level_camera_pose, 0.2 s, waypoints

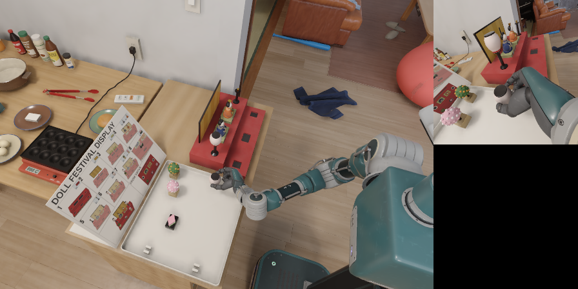R 45 925 510, -78 57 26, 32 0 95, 28, tips 15 16 124, 15 74 125, 6 44 69, -9 40 61, -21 39 55. Base. Camera 1004, 4 81 59, 100 -5 0
R511731377422557526532500595028t500500500i500500500m500500500r500500500l500500500 B500500500

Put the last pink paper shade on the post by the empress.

R518722385422557526532500595013t500509499i501492499m500500498r499500497l500500499
